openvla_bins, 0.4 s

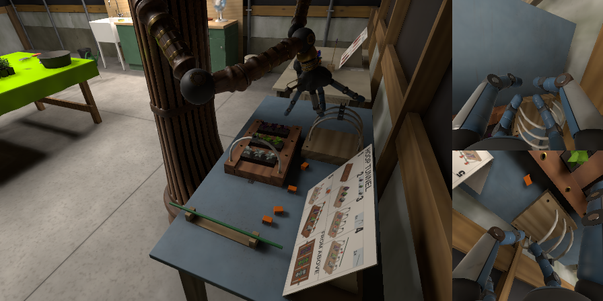R 384 -162 997, 41 80 45, 41 -60 69, 23, tips 0 -22 179, 144 0 159, 0 21 179, -144 0 160. L 463 -347 1325, 44 78 45, 80 -57 21, 39, tips 0 30 179, 29 0 179, 0 -29 179, -29 0 179. Base. Camera 1510, -4 -81 -58

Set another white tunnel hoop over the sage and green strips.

189 115 148 122 123 141 31 128 128 128 128 128 128 128 128 128 127 128 127 128 128 128 128 128 128 50 128 128 128 128 128 128 128 128 128 128 128 128 128 128 128
